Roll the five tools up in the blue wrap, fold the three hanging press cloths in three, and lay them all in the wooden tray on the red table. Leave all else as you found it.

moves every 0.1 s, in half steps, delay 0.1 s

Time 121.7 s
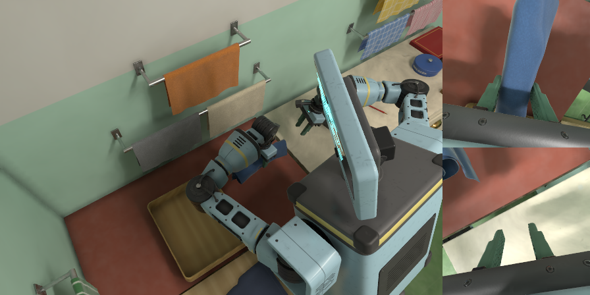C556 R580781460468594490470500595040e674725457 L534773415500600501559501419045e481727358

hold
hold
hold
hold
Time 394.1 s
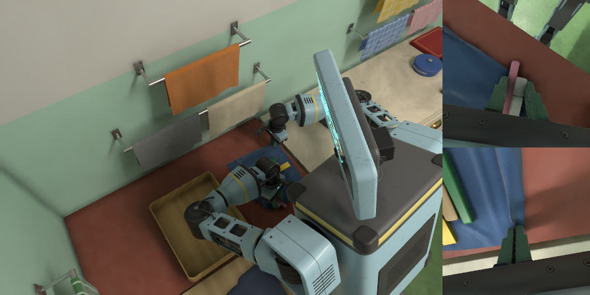C556 R553803456500600500446500584002e629740459 L552802382526594478436500423028e478746344

L500470500
L500474500
L500484500
L500492500
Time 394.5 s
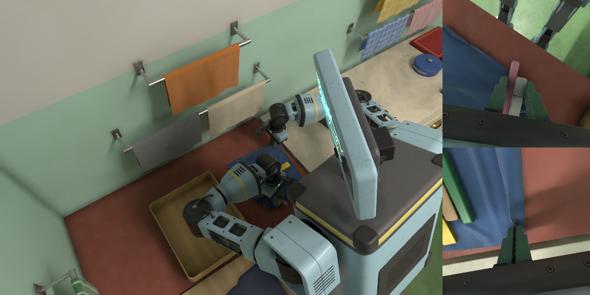C556 R553803456500600500446500584002e629740459 L552797382526594478436500423028e478744344

Le498492504
hold
hold
hold
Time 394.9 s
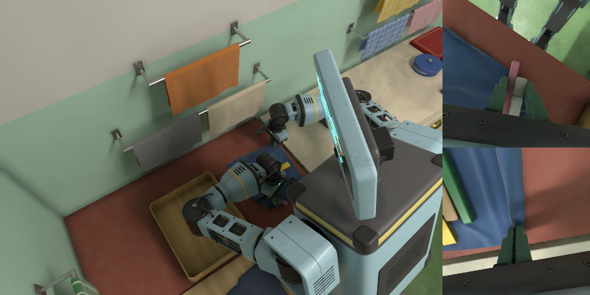C556 R553803456500600500446500584002e629740459 L552796382526594478436500423028e477742345

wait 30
L501498506500494500500
L501494514500486500500
L500494520500478500500
L500494524500472500500
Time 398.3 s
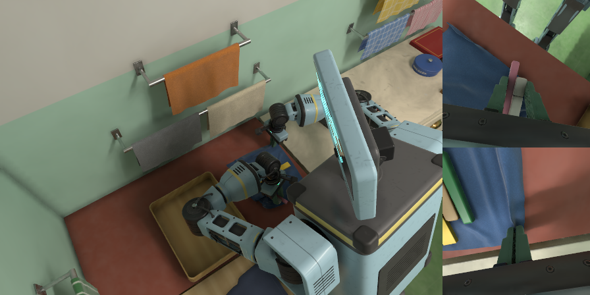C556 R553803456500600500446500584002e629740459 L552795384528594480442500418028e477742345

L500494526500472500500
L500492526500472500500
L500494528500472500500
L500496528500472500500
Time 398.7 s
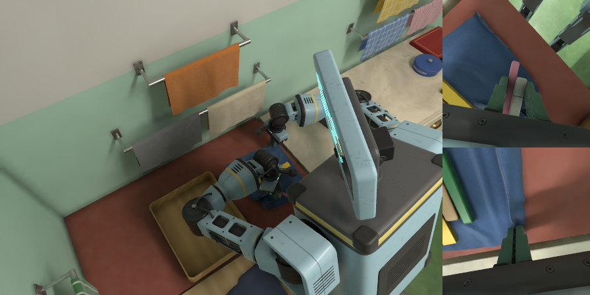C556 R553803456500600500446500584002e629740459 L552794390531594486461500408028e478743345

L500496528500472500500
L499496530500472500500
L499498530500472500500
L501498530502472500500
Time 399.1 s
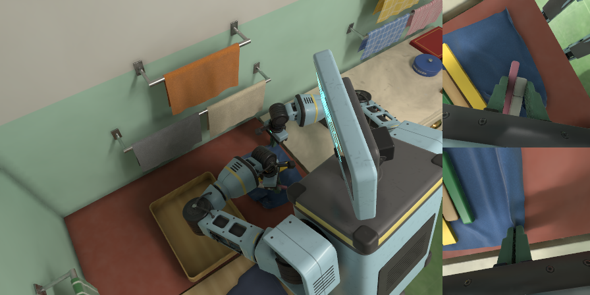C556 R553803456500600500446500584002e629740459 L552793396534594492479499402028e478743346

L501498532502470500500
L499500532500470500500
L499502534500468500500
L501502536500466500500
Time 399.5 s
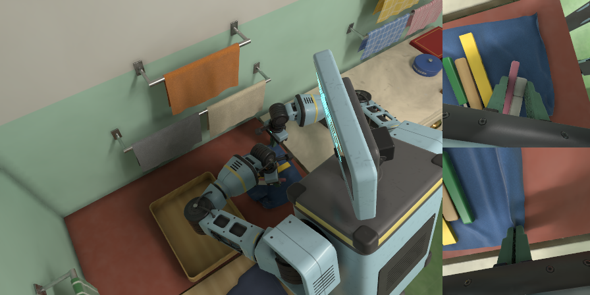C556 R553803456500600500446500584002e629740459 L552793403535594500502500400028e479744346

L501502536500464500500
L499502536500462502500
L499502536500464502500
L499504536500468500500
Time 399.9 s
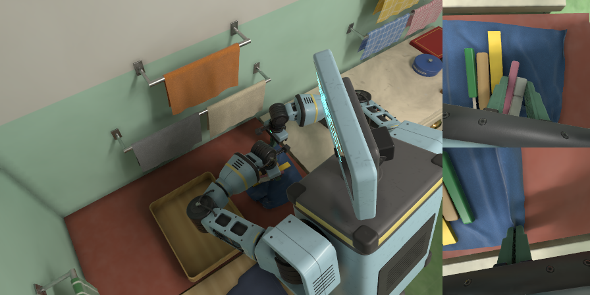C556 R553803456500600500446500584002e629740459 L552793411533594510529499404028e481745348

L499504536500474500500
L497506534500478500500
L495510531500486500500
L494516527502492500500
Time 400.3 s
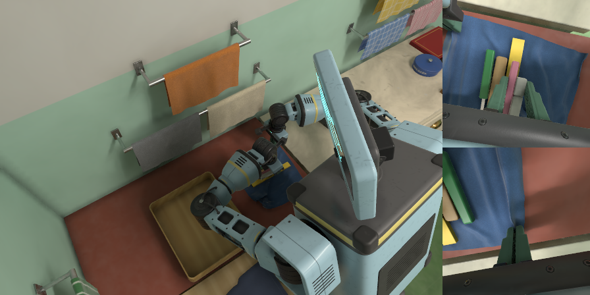C556 R553803456500600500446500584002e629740459 L552795420530594516550499413028e485746352

L496520518
L495524510
L496516504
hold
